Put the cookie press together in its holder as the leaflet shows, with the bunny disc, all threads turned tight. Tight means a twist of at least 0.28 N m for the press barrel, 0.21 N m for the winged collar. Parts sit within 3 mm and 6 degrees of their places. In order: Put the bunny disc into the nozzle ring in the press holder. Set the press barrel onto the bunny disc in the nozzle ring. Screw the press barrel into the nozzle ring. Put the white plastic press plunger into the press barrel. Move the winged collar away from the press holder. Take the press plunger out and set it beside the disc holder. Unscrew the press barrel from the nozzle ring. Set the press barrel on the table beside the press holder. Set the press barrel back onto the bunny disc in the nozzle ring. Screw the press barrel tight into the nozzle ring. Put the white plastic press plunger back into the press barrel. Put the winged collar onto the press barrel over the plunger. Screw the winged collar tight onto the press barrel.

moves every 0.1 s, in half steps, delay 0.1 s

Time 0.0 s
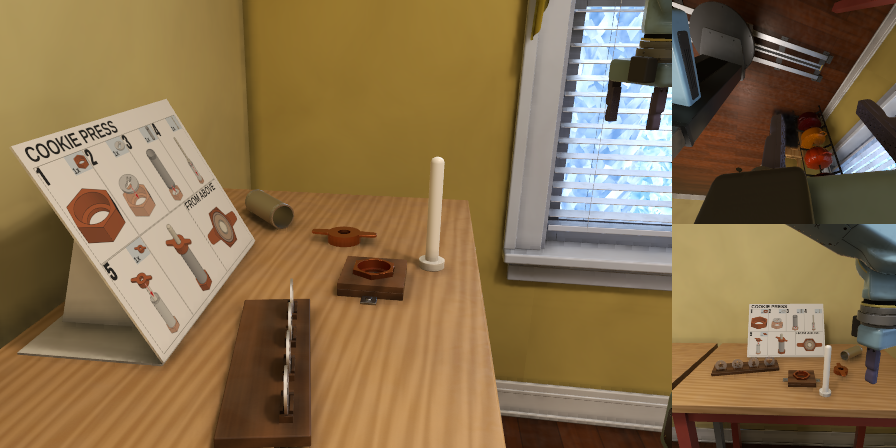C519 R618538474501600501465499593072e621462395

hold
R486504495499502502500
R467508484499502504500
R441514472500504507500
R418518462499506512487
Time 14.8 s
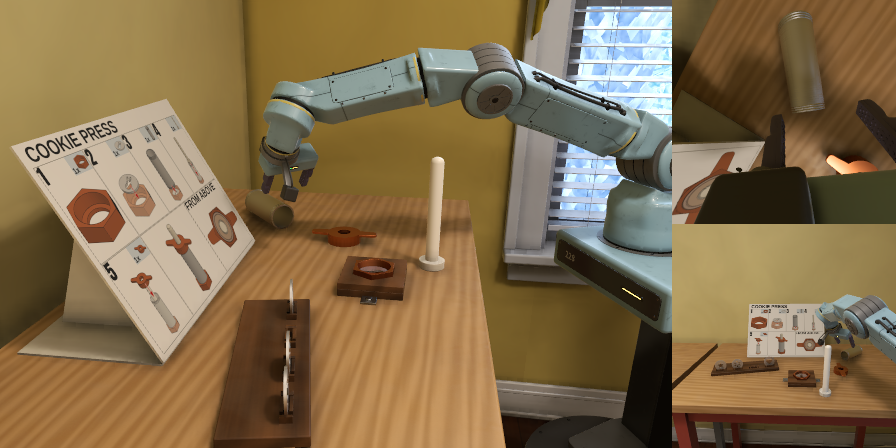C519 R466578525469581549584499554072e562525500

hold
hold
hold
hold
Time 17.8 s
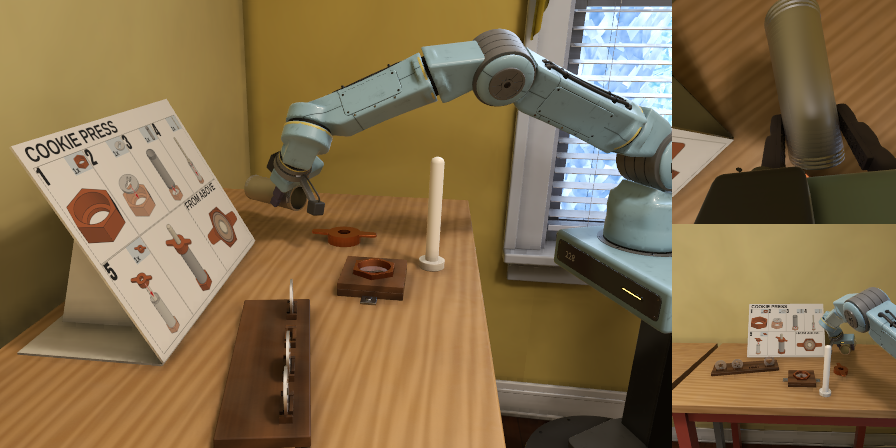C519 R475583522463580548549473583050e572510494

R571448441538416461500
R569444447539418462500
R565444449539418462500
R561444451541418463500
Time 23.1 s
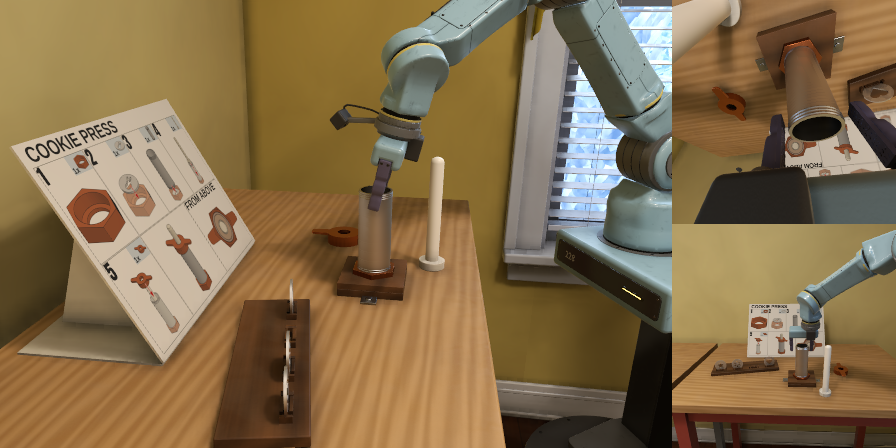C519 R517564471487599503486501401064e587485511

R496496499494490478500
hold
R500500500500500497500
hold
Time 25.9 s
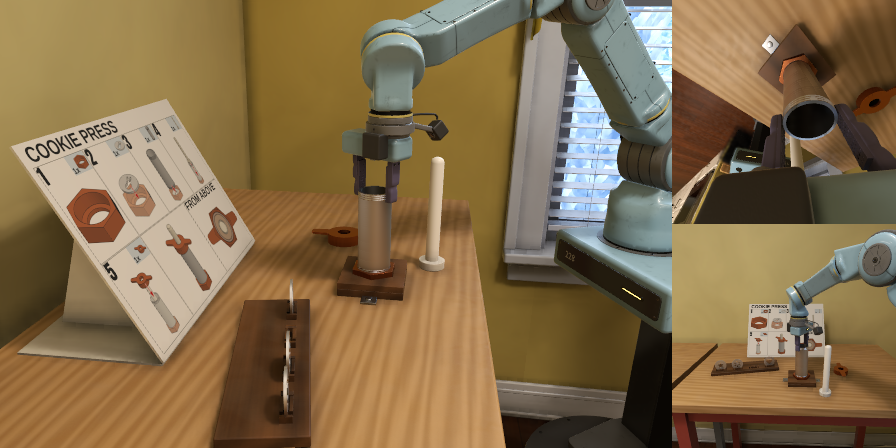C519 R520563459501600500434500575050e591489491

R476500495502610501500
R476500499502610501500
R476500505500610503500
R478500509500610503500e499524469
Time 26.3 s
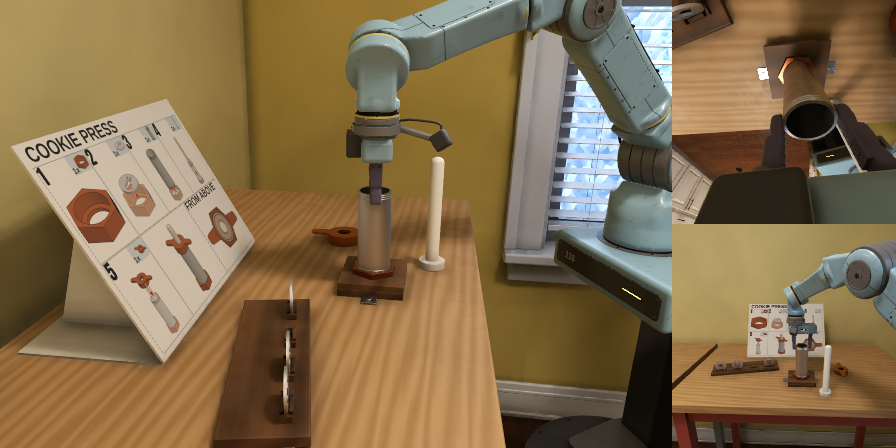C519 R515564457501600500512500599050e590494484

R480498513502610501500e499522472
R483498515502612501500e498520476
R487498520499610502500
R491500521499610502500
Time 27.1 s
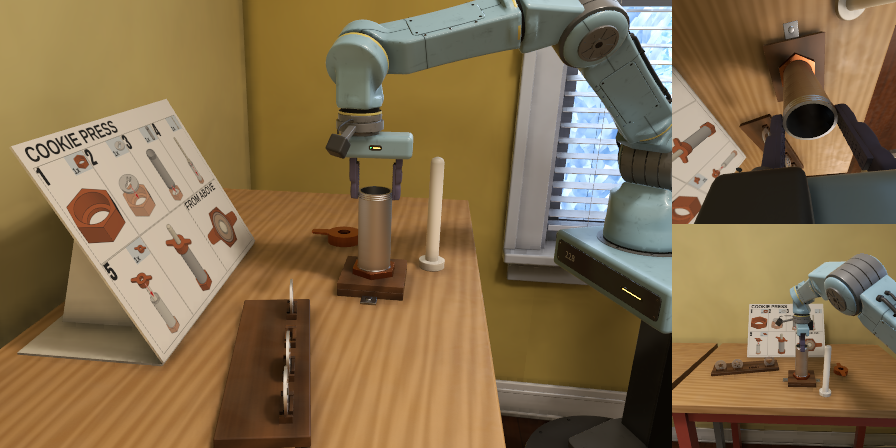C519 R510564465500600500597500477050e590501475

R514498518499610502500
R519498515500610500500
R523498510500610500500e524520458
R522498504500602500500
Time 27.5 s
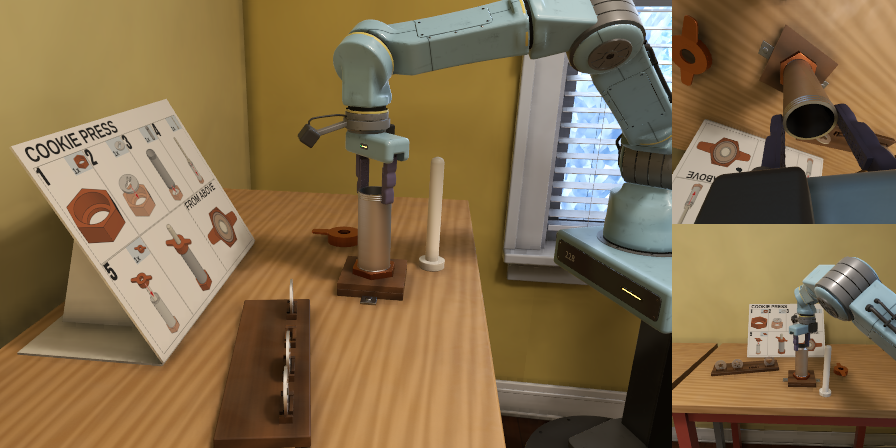C519 R513564469500600500548500412050e594503468

R520498500500584500500
R516500499497566500500
R510500497497546500500
R505500496498528499514
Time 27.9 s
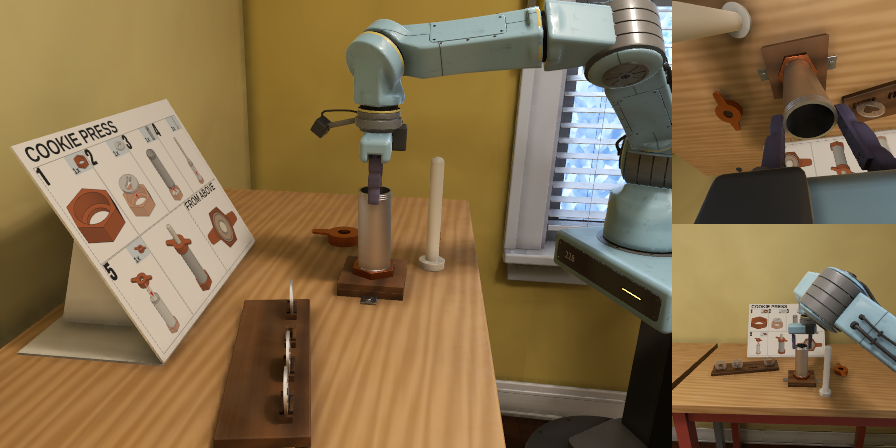C519 R517564470499600501484501401050e598508460

R502500497498514499500
hold
hold
R500500500
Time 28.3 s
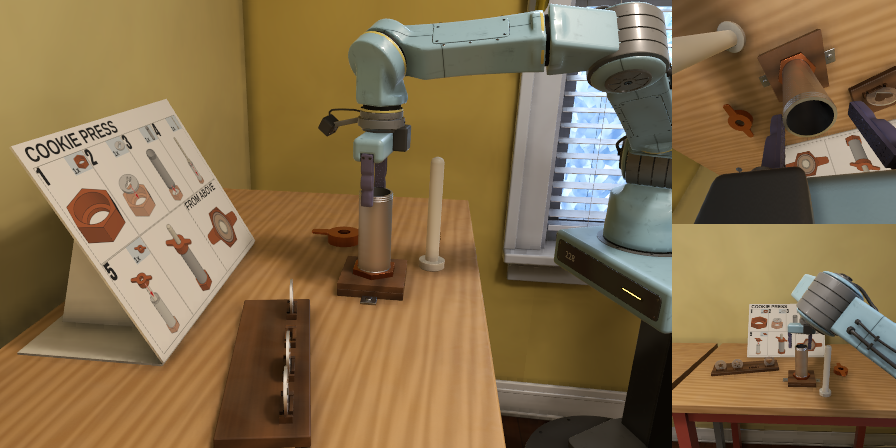C519 R518564469500600500471501404064e599509459

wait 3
R502498507
R503498512500496500500
R497498510500474500500
R486500505500448500500
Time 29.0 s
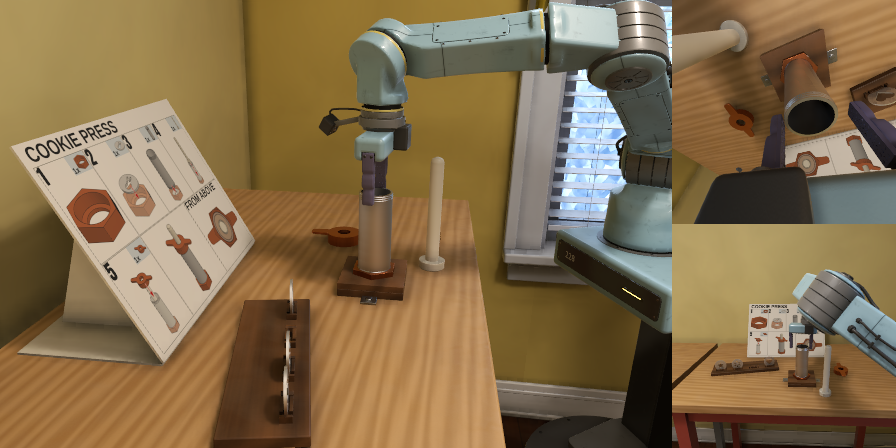C519 R518564471500600500472500404064e599508460

R476500502500420500500
R471500498500400500500
R473500492501392498500
R474500485501390498500
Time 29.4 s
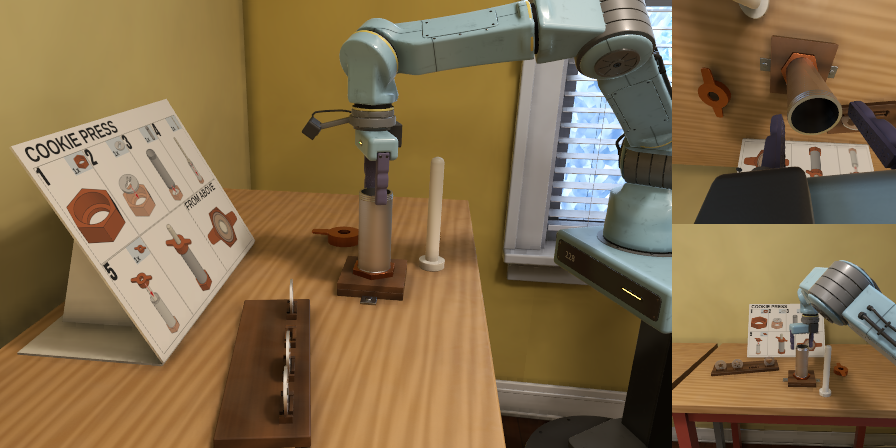C519 R513564471500600500537500407064e594503469

R479502479500390500500
R483502477500390500500
R488500473500388500500
R492500471500390500500
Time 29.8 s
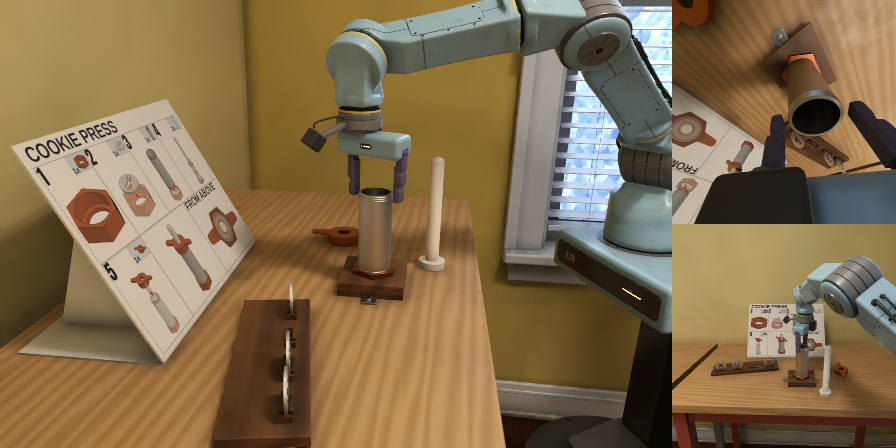C519 R509564467500600500590500456064e590502474

R500500470501390498500
R507500470501388498500e497494510
R513502473500390500500
R519502475500390500500
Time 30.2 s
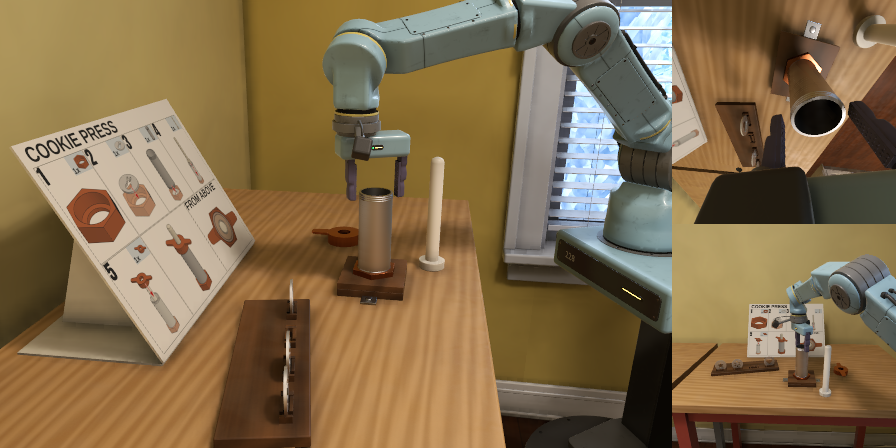C519 R509563460500600500592500538064e588501478

R522500481501390498500
R525500487501390498500
R529500492500390500500
R530500497498390499500
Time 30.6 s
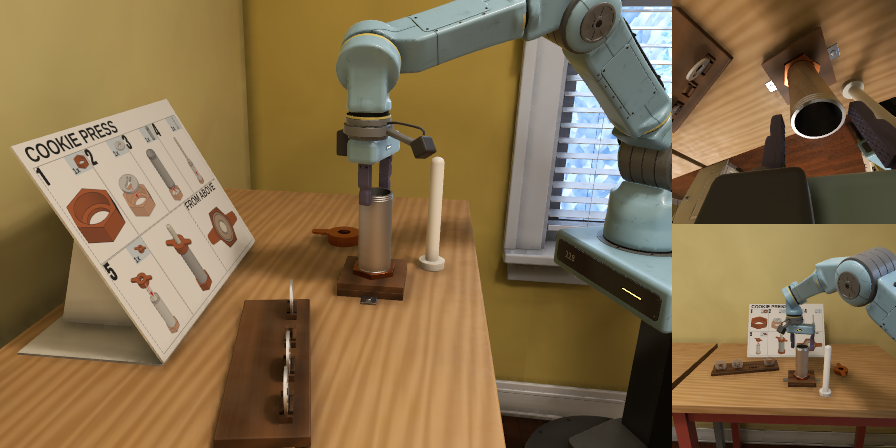C519 R513564456500600500533500594064e589496482

R530500503501390498500
R528500509501392498500
R526500515500390500500
R521500521500388500500
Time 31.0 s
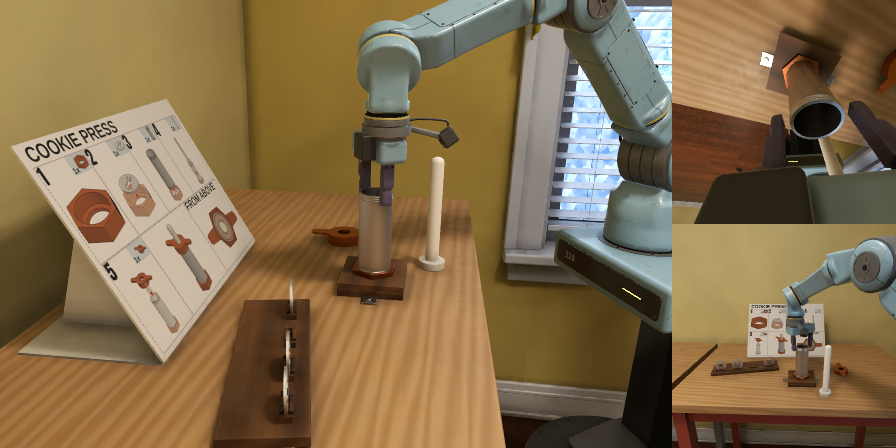C519 R520564456500600500453500588064e591490489

R518500526500390500500
R514500528500388500500
R505500529501390498500e496488535
R501500528501394498500e493494532
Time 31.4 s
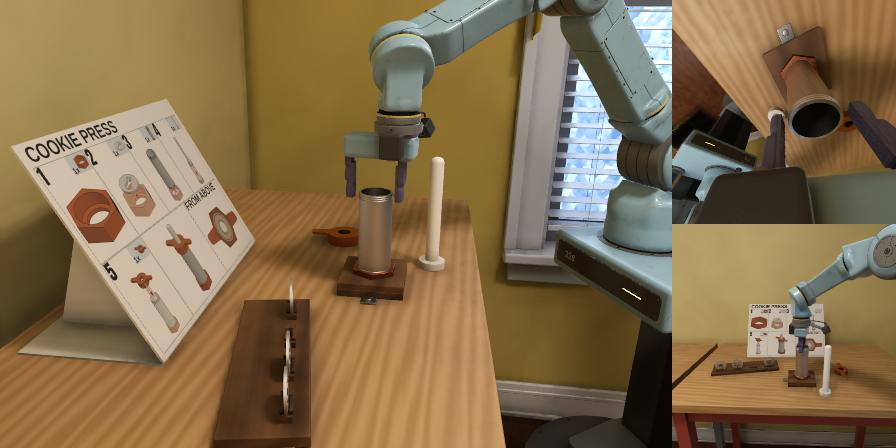C519 R524564462500600500403500523064e592485498

R495502526498398499500e489498534
R489500527498400499500
R483500522500400500500
R481502518500400500500
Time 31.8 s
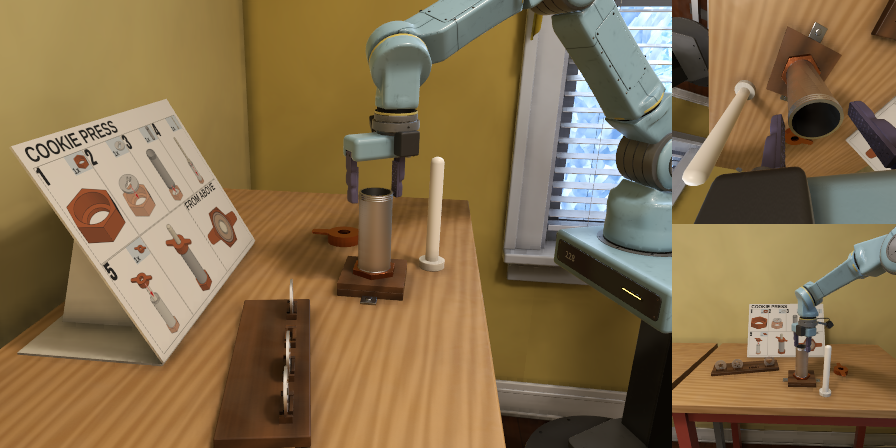C519 R522563468500600500421500439064e588485507

R479502514501406498500
R480500510500420497500
R484500505498436499500
R488500503500454500500
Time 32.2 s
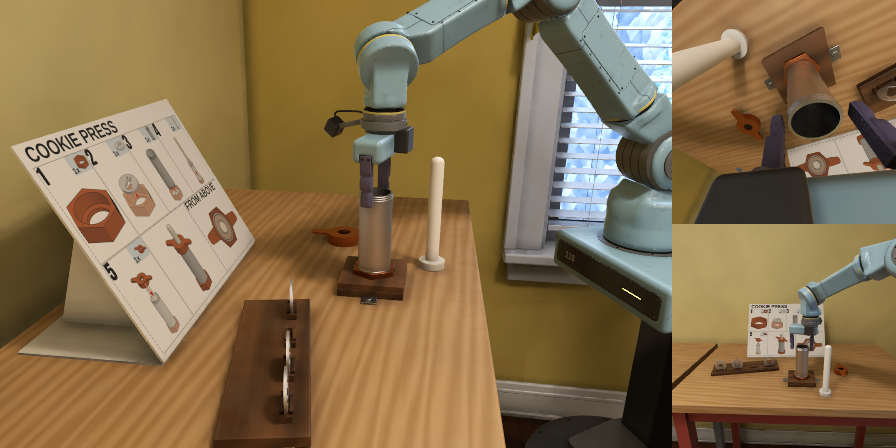C519 R518564471500600500474500403064e584488512

R492500497500472500493
R494500491
R499500489500498500460
R500500493500500500460
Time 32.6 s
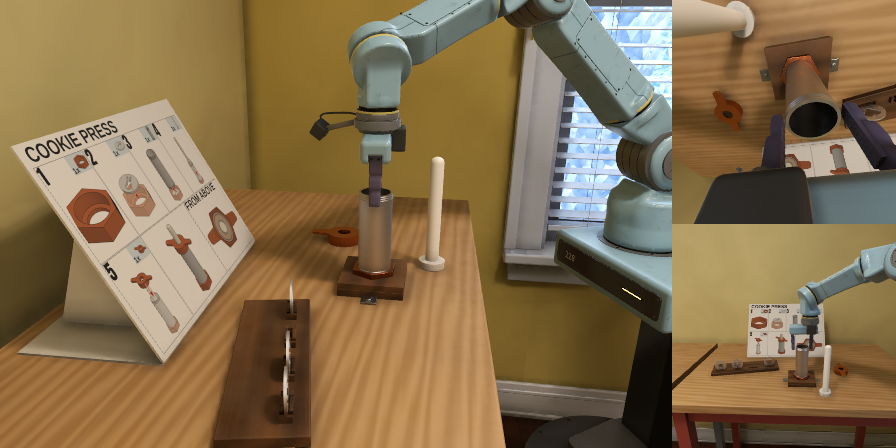C519 R516563470500600500492500400057e583489512

R501500498500500500460
R500502500500500500490
R500502500500500500490
R500502500500500500490
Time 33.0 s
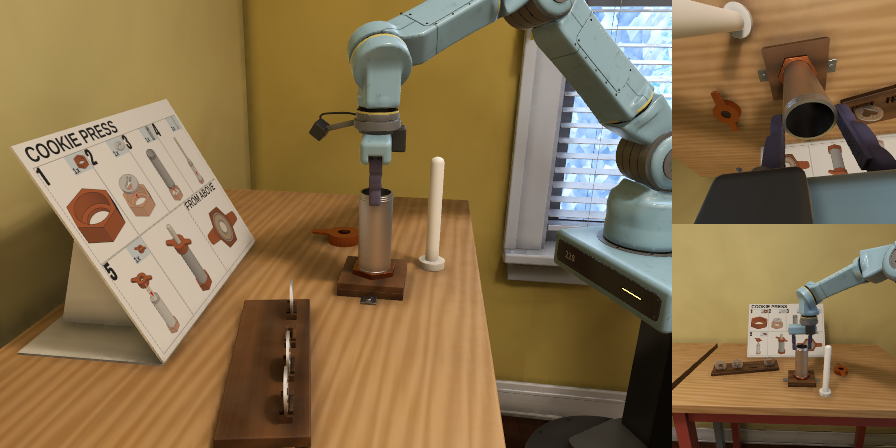C519 R516563470500600500492500400049e583489511

hold
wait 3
R506500499500526500500
R512500497500554500500
R515500494500576500500
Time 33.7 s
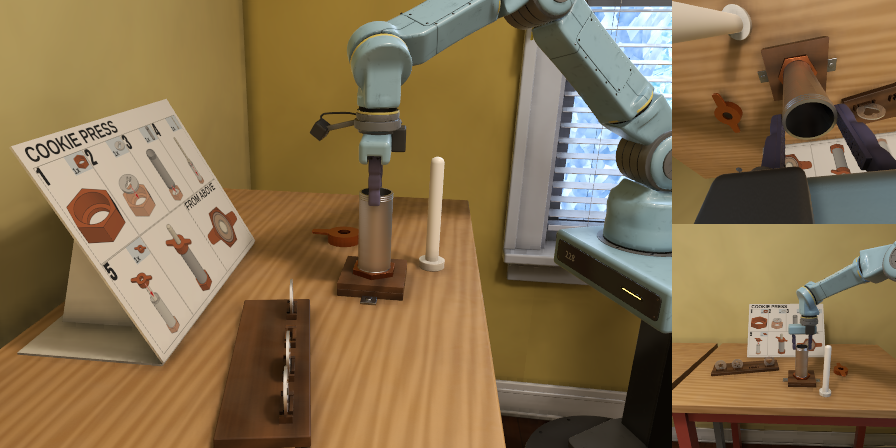C519 R517564470500600500484500401049e583489511

R517500491500590500500
R517500485502600501500
R516500482502604501500
R510502480500602500500
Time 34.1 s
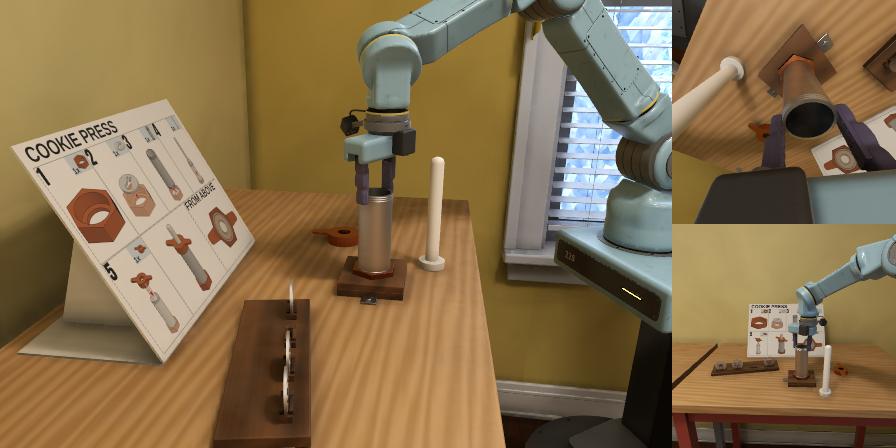C519 R520564468500600500427500431049e587486506

R506502479499604502500
R503500477500604500500
R497500478500606500500
R493500477500610503500
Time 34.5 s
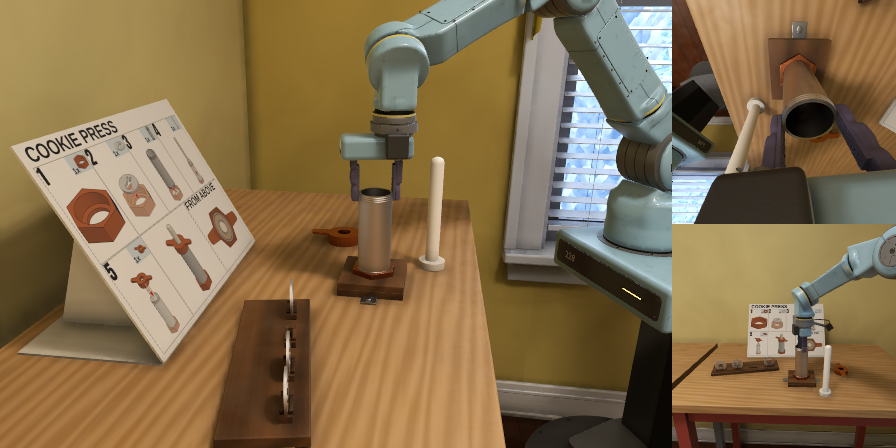C519 R522564463501600500401501513049e590487497

R489500479500612503500
R485500481500614503500
R479500484499614502500
R476500489499614502500e499524459
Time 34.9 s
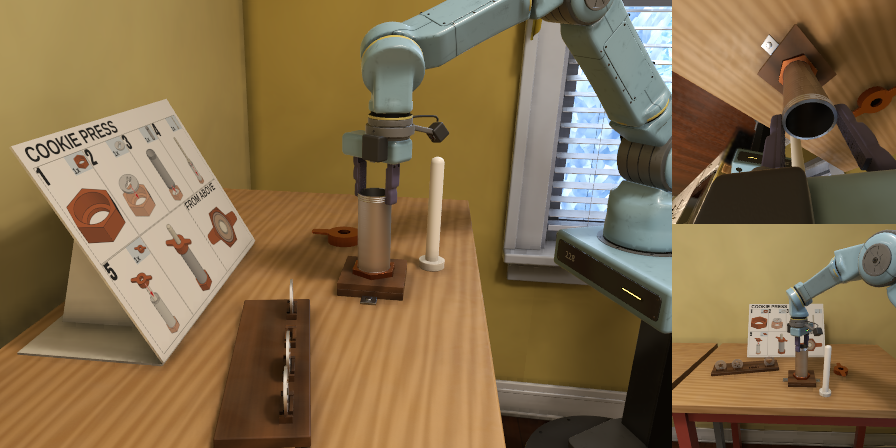C519 R520564459500600500436500576049e591489491

R475500493500612503500
R474500498500614503500
R476498505500614503500
R477498510499614502500
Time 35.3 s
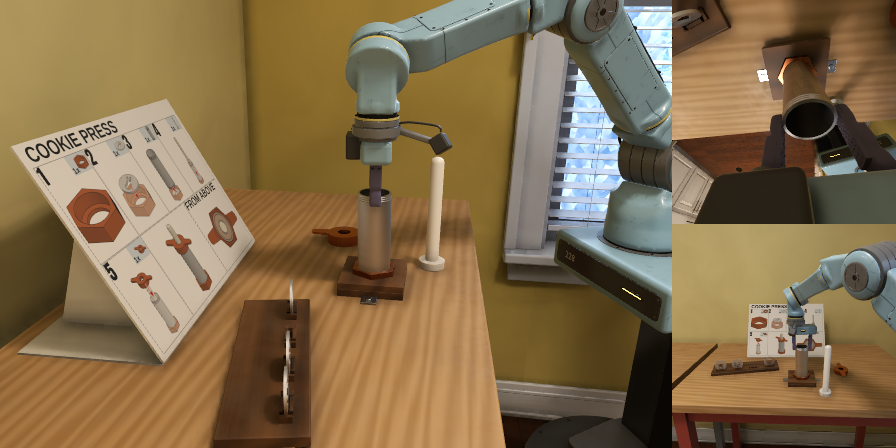C519 R515564457501600500517500599049e590495483

R479498514499614502500
R482500517502614501500
R487500520502614501500
R493500522500614503500
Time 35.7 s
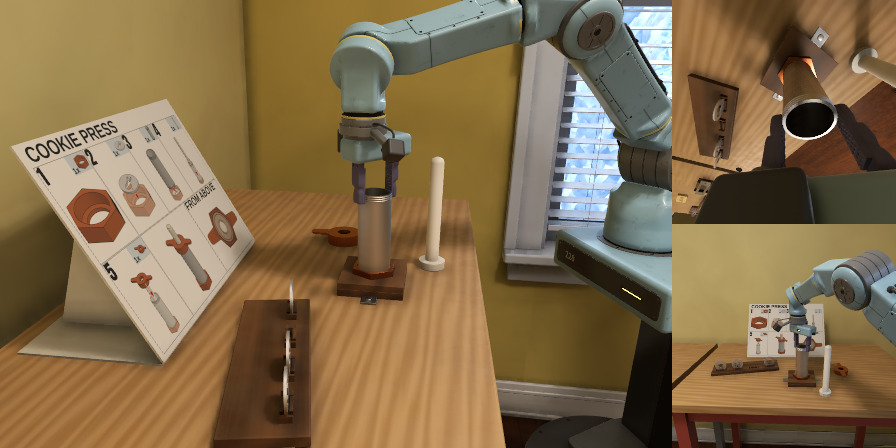C519 R511564460501600500586499551049e589499479

R497498523499616502500
R503498522499612502500
R509498522499612502500
R513498520500610503500e520512465
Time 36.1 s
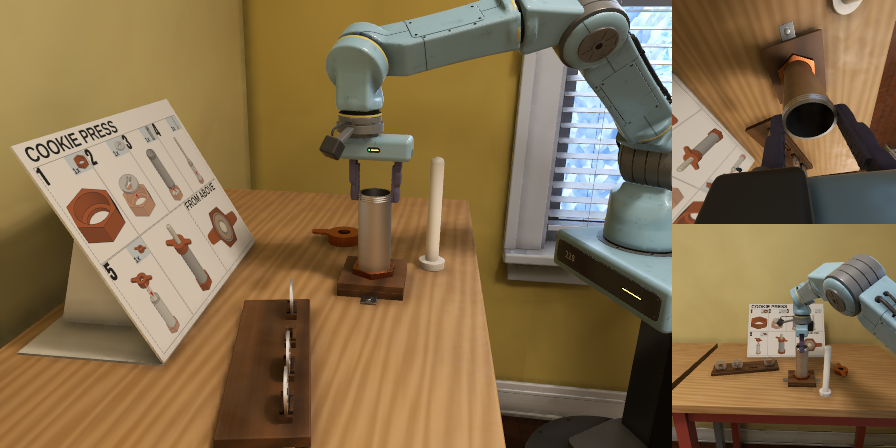C519 R510565465501600500595499468049e590501474

R513498515500598500500
R514498511500584500500
R512498507500566500500
R510498503500554500500
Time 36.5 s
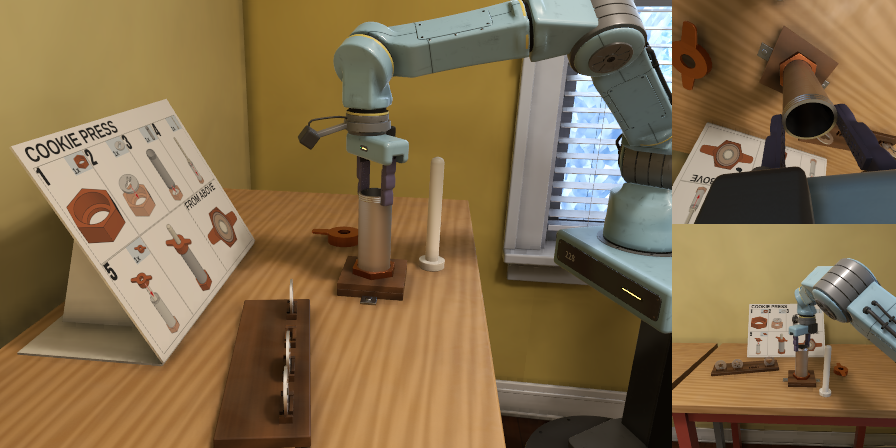C519 R513565469500600500542500409049e595504466

R508498503500540500500
R506498502499528502500
R504498501499520502500
R503498500500516500500
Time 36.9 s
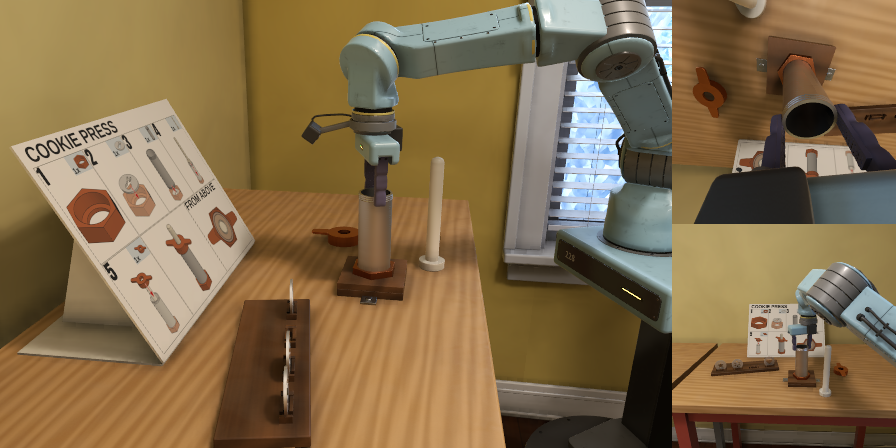C519 R515565469500600500517500402049e596505464

R503500500500516500500
R504500501499514502500
R503500500499514502500
R503498500498514499500
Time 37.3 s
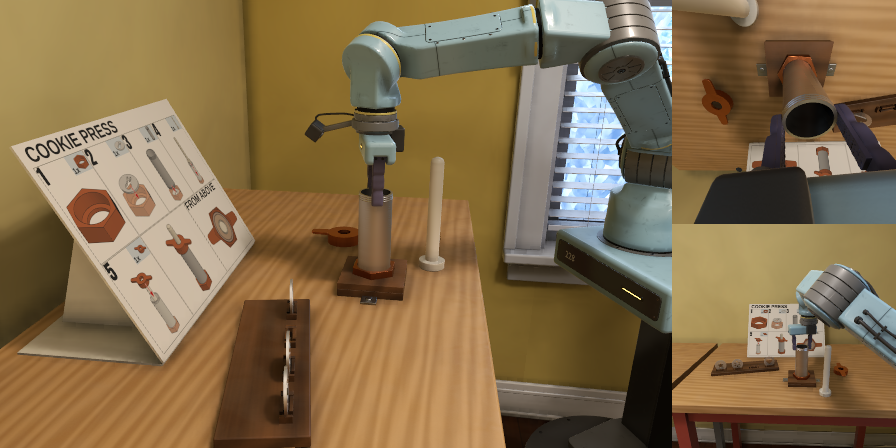C519 R516565470500600500506500400049e597506463

R503498500498516499500
R503498500499516502500
R504498498499516502500
R504498498498516499500
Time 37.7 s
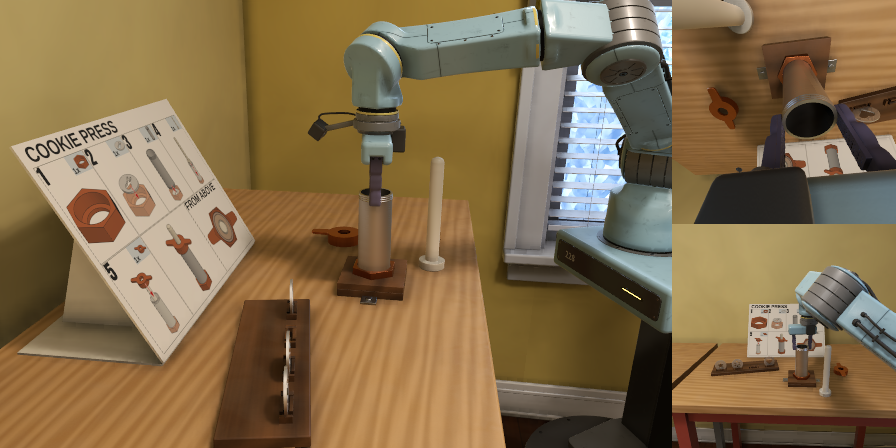C519 R516565470500600501494501400049e598507462

R503498500498512499500
R501498498500510500500
R501498498499510502500
R500500500500500500500
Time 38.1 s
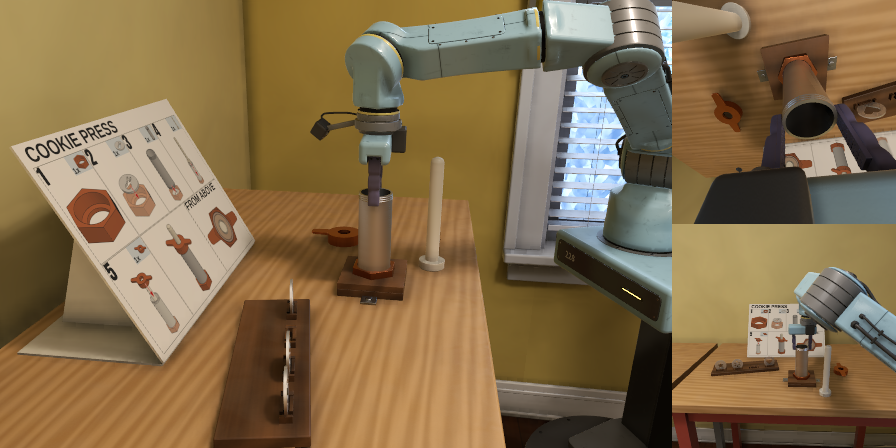C519 R517565470500600501489501401049e598507461

hold
hold
hold
hold
R500498500500500500514
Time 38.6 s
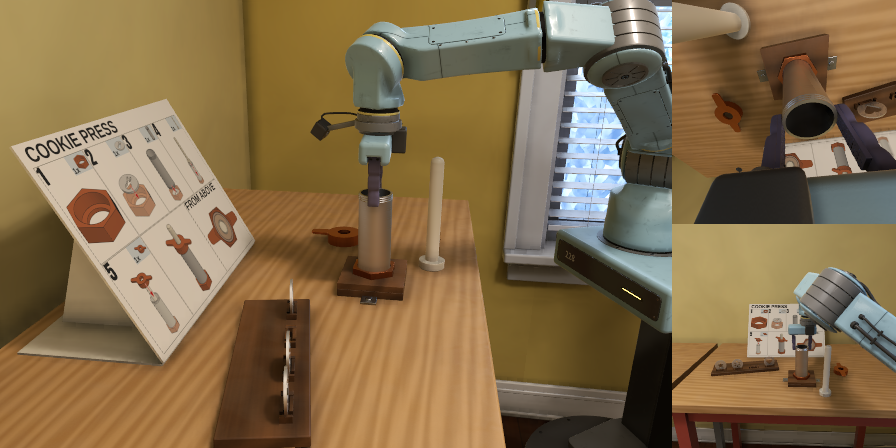C519 R517565470500600501489501401049e598508461

hold
hold
hold
hold
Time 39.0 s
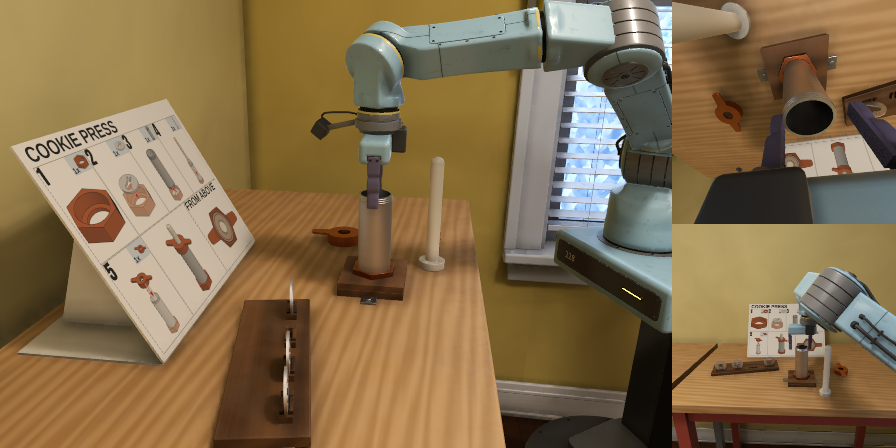C519 R517565470500600501488501401064e598507461

R501486506
R503468512500496500500
R509450514500472503500
R515442514500442507492
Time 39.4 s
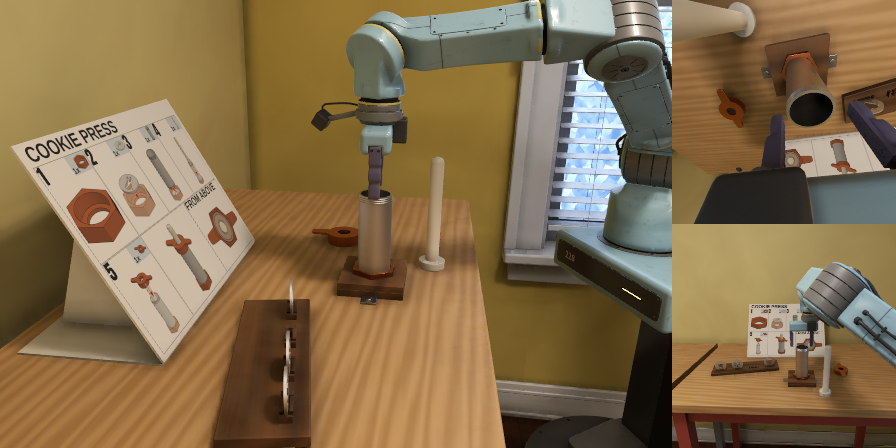C519 R517559472499600501497501400064e599503464

R521446511501420511500
R524454511505410514500
R527462508507406513500
R529466505509404514500
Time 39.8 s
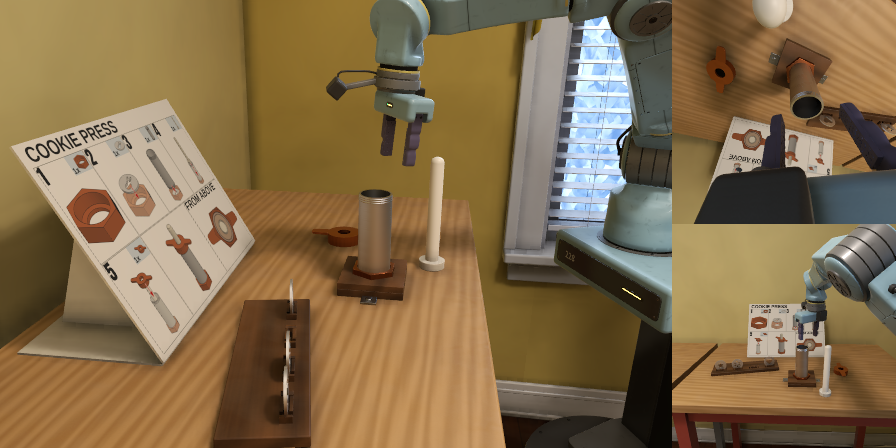C519 R522549474490600500551505414056e607492469

R530472503512404514500
R534480501515404514500
R538486499516406515500
R542492497521406516500
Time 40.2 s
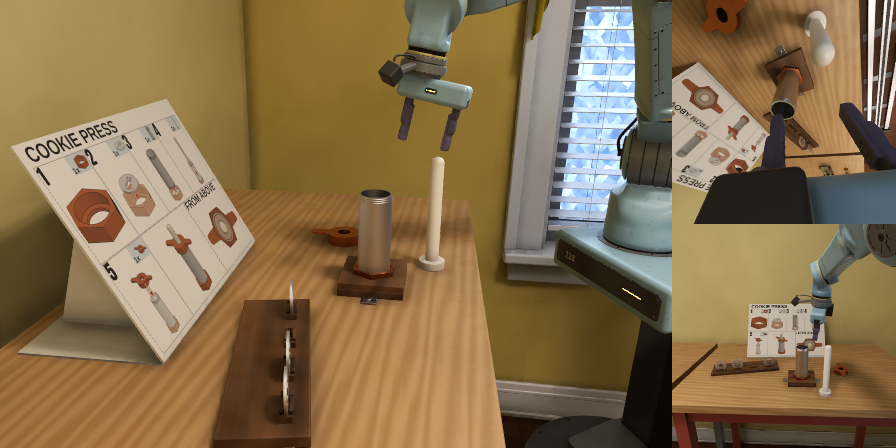C519 R529543474480598498594519472056e618478480

R545500497523406515500
R548506496525408517500
R553514500527408518500
R557522501529410517500
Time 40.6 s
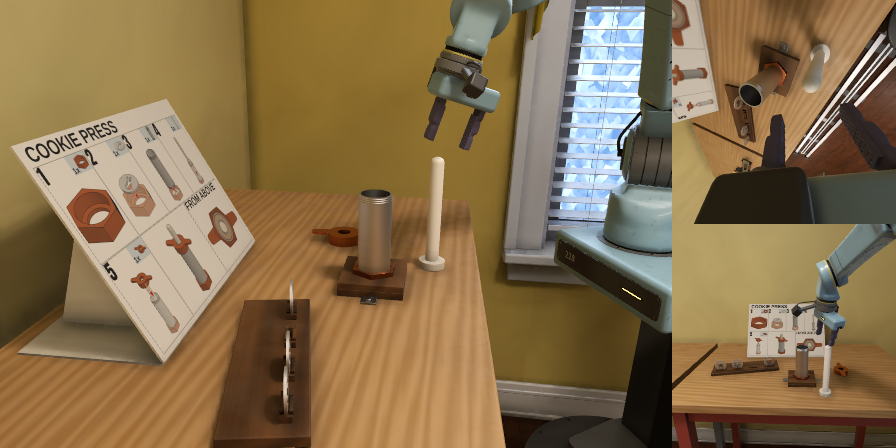C519 R539544473469595496585530543056e629469491

R559532502532410517500
R562538505535412517500
R560544508537414518500
R557548511537420518500
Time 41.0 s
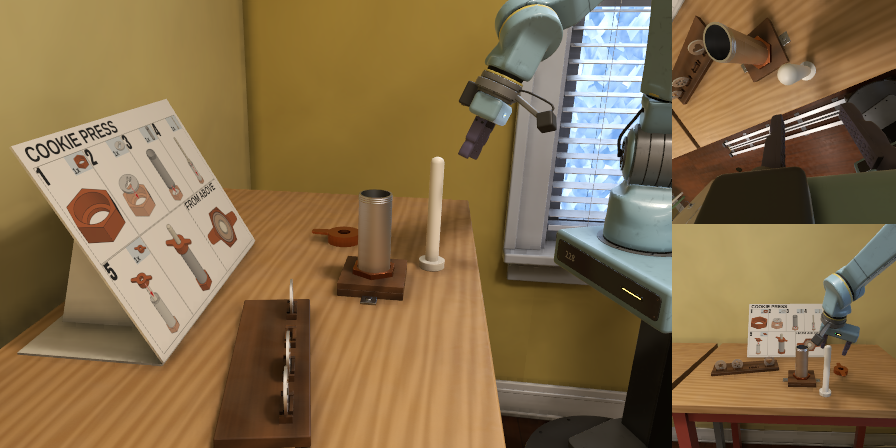C519 R553552474457590494525518595056e639463505

R548544509530434513500
R535532507523454510500
R519520505512474507500
hold
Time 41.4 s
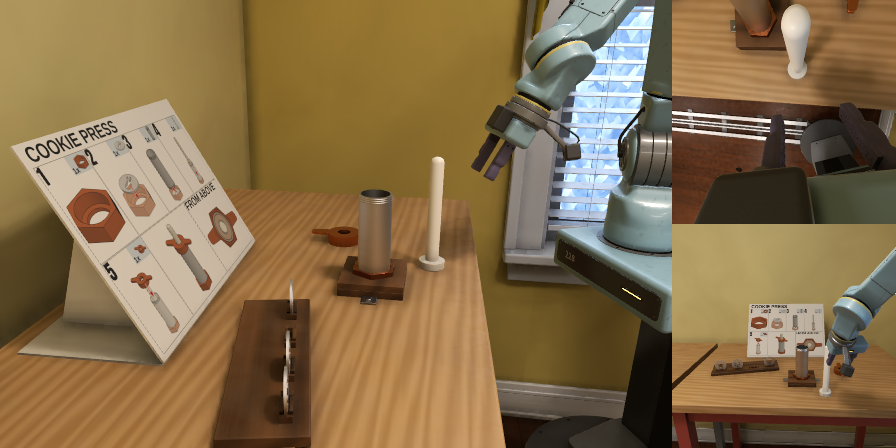C519 R561559476452588493487501599056e641462507

hold
hold
R479504501499500504486
R457508500500500510477
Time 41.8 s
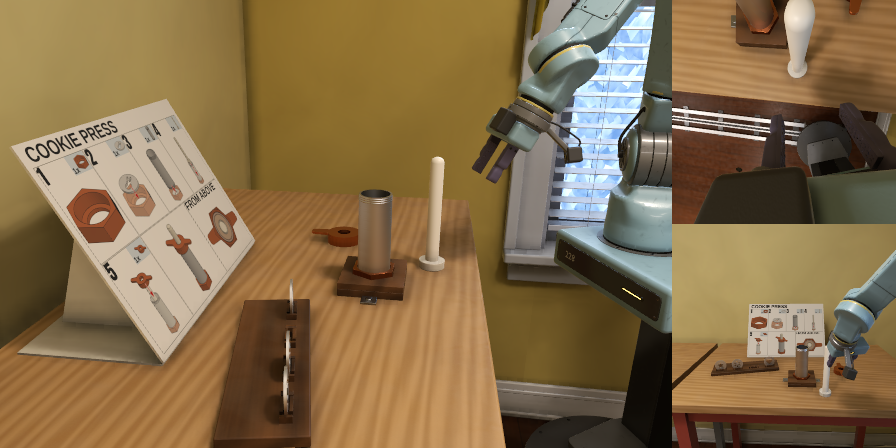C519 R561560476452587493486501599056e641462507

R441512498499502512500
R436510499497502513500
R436512504
R445510506499500504495
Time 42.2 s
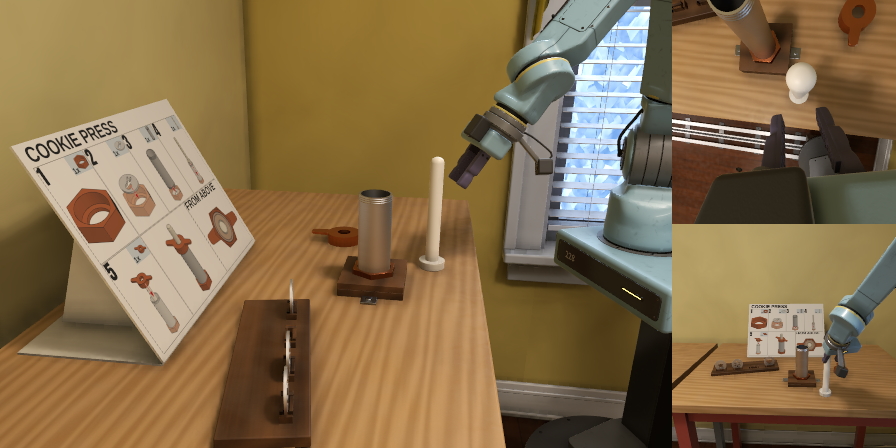C519 R548562476444583492486500599033e635464500

R460506510
R476502509
R488500506
hold
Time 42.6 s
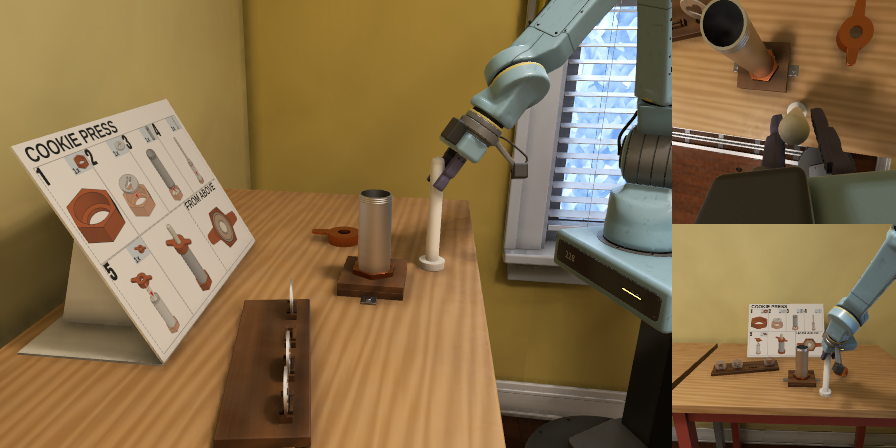C519 R541563478444582492486500599028e628466499

hold
R500500500500500500472
R500500500
hold
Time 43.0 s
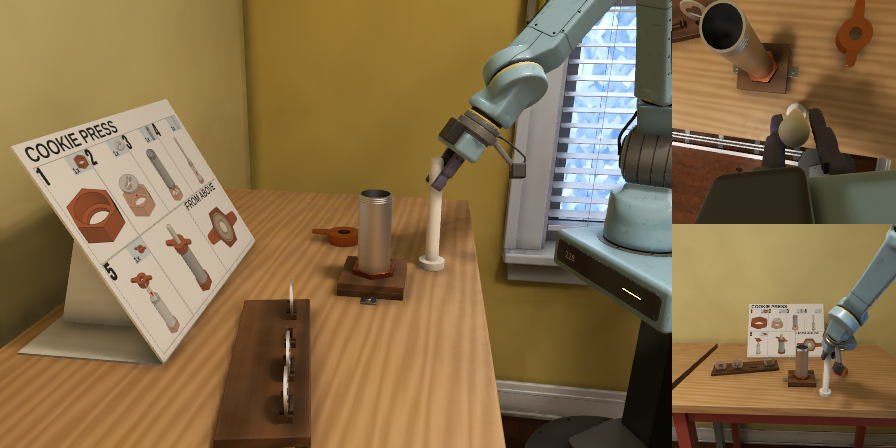C519 R540563478444582492486500599022e627467499

hold
hold
hold
hold
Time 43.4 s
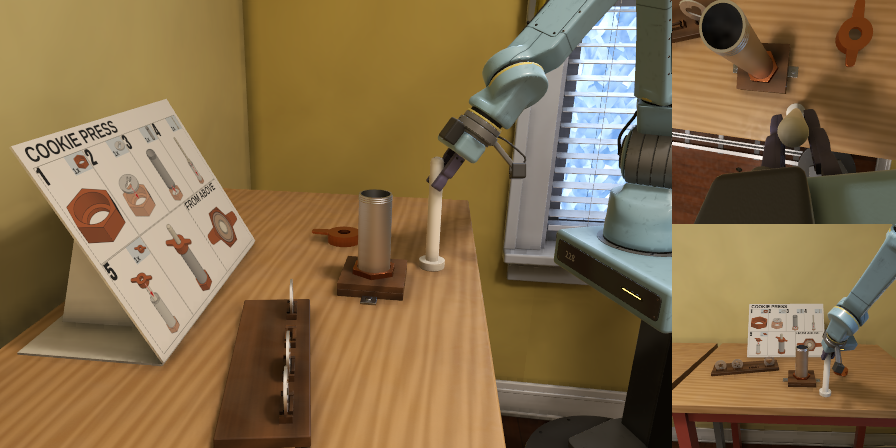C519 R540563478444582492486500599020e627467499

hold
R500478500
R498454499
R492428494500502497500
R484414485501504496500
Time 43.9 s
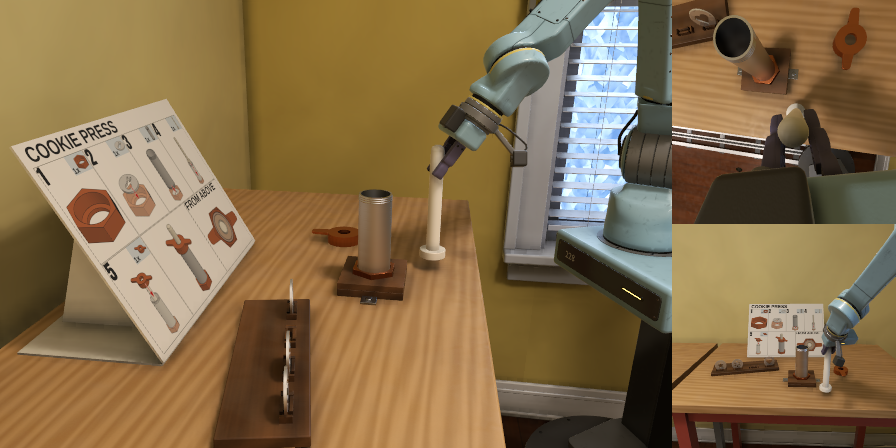C519 R540557478444582492487501599021e629465502

R473400479502508491500
R467394474501510488500
R462398471500510487500
R463412469500510487500
